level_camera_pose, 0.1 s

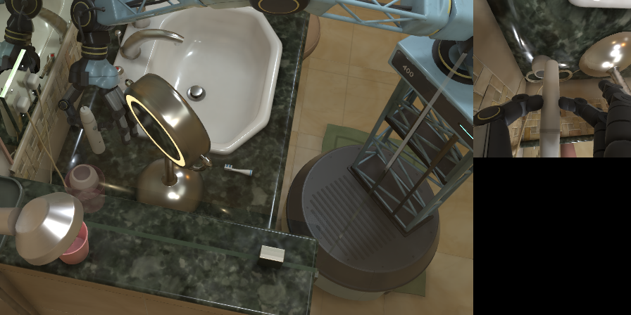R -249 1258 741, -4 75 -66, 98 -10 -18, 24, tips 0 -27 158, 30 94 176, 0 20 160, -30 95 176. Camera 1419, 7 88 47, 100 -8 0
R438814435496575434598490482024t500500500i500500500m500500500r500500500

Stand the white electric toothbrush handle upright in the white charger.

R432815427489577437597495477009t500511495m500481490
